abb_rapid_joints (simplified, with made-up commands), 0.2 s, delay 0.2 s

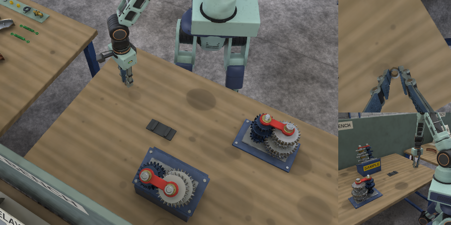R joints 32 36 -24 114 26 35 -25, 310 -351 60, 1 0 -100, -74 -67 0, 23. Torso joints 381. Base. Camera 1111 -132 1131, -52 -3 -85, -6 100 0
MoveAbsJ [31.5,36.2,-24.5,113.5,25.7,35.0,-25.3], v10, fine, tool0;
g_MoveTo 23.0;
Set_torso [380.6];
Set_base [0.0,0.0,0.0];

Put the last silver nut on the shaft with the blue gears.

MoveAbsJ [16.3,28.8,-27.8,120.5,23.3,35.4,-16.4], v400, fine, tool0;
g_MoveTo 12.6;
